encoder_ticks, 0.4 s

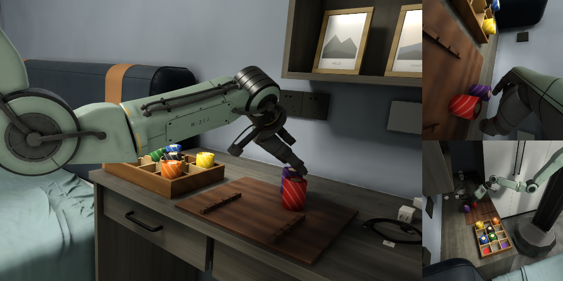R joints 45 24 82 31 -57 -97, 648 -456 116, 37 -64 -67, 86 50 0, 43, tips 19 13 149, 19 99 150, 8 52 89, -13 48 80. Torso joints 626. Camera -85 -465 311, 94 27 -21, 29 -96 6
2559,2325,2979,2400,1402,944,43,19,13,149,19,99,150,8,52,89,-13,48,80,626

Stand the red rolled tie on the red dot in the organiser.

2572,2331,2954,2414,1413,921,44,19,13,149,19,99,150,8,52,89,-13,48,79,626
